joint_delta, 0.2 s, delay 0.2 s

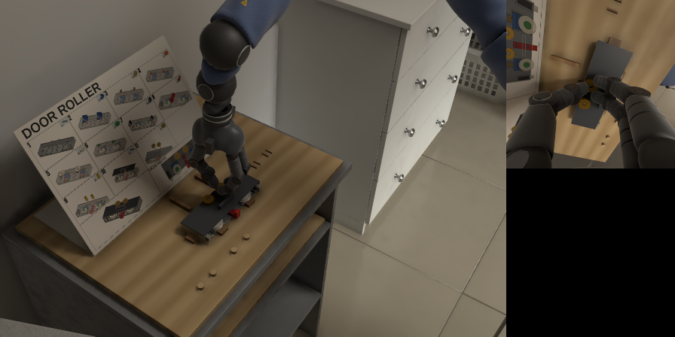R joints 11 118 -37 117 -56 13 -11, 432 -736 76, 1 0 -100, -52 86 -1, 5, tips 0 -15 175, 15 14 177, -15 11 177. Torso joints 625. Base. Camera 956 56 1023, -44 -57 -69, -79 61 0

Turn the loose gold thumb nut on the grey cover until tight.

R542469495495448490948495t500503499i500498500m500499500
